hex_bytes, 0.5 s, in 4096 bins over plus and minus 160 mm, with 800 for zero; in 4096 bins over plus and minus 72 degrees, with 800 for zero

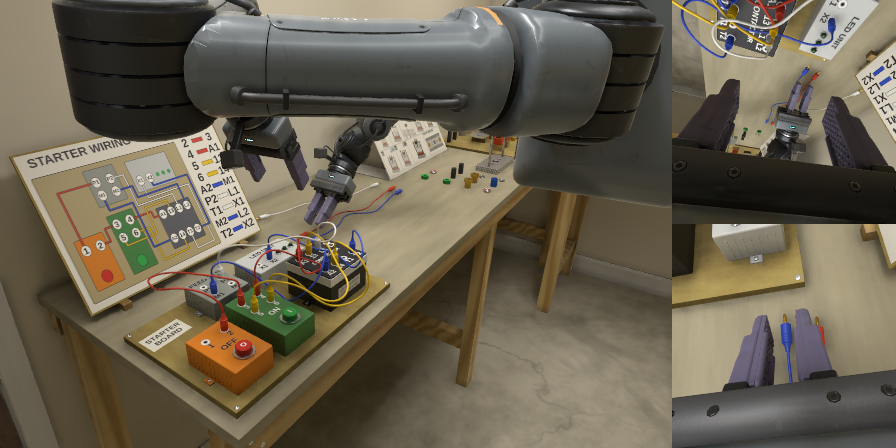R -48 479 1022, -44 65 -62, -81 0 58, 22. L -94 273 758, 22 86 45, -90 0 45, 75. Base. Camera 1353, 0 43 90, 100 0 0

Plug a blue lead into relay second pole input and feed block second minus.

7447DE8F77C7909828C2C800800800800800800326800800800
